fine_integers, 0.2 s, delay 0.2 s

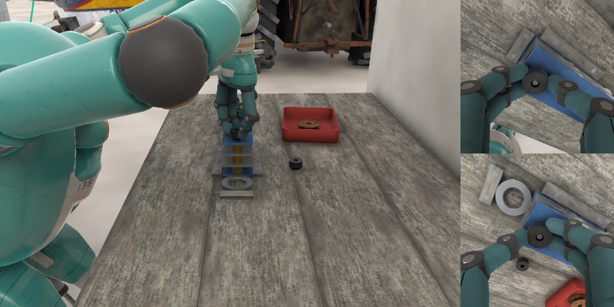R 452 -50 98, -1 4 -100, -55 83 3, 18, tips 0 -17 145, 12 17 146, -12 19 146. L 450 71 97, -1 -4 -100, 55 -83 3, 19, tips 0 18 145, 12 -17 146, -12 -18 146. Base. Camera 476 -784 385, -5 91 -42, 100 4 -2
45231,-4986,9784,-9004,30045,572,1753,0,-1700,14450,1151,1672,14614,-1152,1853,14644,44994,7075,9741,29769,8923,-329,1891,0,1831,14515,1152,-1745,14612,-1151,-1796,14619,0,0,0

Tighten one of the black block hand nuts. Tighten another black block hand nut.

45226,-4919,9796,-4671,31019,655,1989,0,-1796,14449,1152,1870,14614,-1152,2025,14625,45000,7012,9745,30676,4618,-189,2029,0,1956,14524,1151,-1942,14613,-1151,-1998,14619,7,0,0
